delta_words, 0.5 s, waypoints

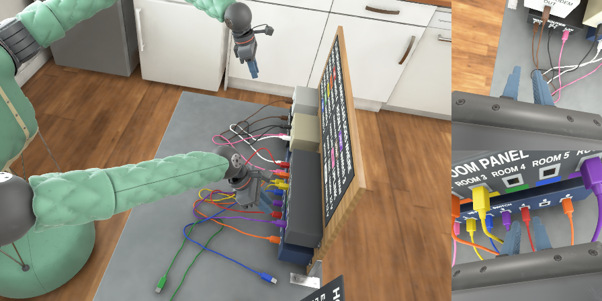R 188 819 570, 65 75 -9, -15 1 -99, 22. L 160 689 1050, 39 92 -6, -16 0 -99, 22. Camera 902, 6 72 69, 100 -8 0

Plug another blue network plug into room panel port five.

R left 64 up 62 near 47 tipaway 1 cw 6 tipleft 4 L left 1 up 1 tipaway 0
